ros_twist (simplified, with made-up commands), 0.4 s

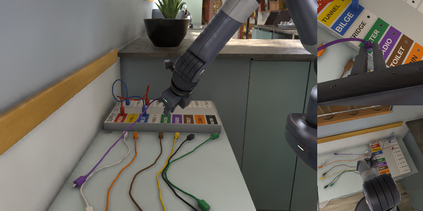R 533 -93 77, 27 -60 -75, -66 -68 31, 13. Base. Camera 514 871 383, 5 -96 -29, -100 -6 0

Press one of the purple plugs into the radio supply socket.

twist: {linear: {x: -0.081, y: -0.100, z: -0.011}, angular: {x: 0.30, y: -0.61, z: -0.96}}
gripper: {position: 0.000}
cmd_vel: {linear: {x: 0.000, y: 0.000}, angular: {z: 0.000}}
